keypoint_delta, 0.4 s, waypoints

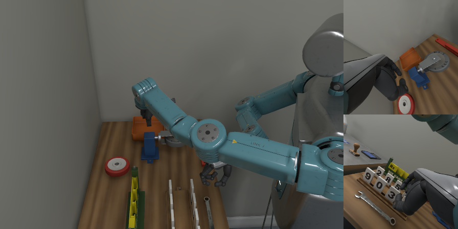R 131 755 737, -29 91 -30, -91 -35 -19, 8, tips 17 31 107, 18 63 108, 6 43 75. L -90 658 966, 1 100 0, 23 0 -97, 4, tips 18 -34 106, 18 -61 108, 6 -44 74. Base. Camera 1745, 0 54 84, 100 0 0

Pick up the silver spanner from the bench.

R477573433563513549550528551t500500500i500500500m500500500 L500500500501500496499500504t500500500i500500500m500500501 B500500500
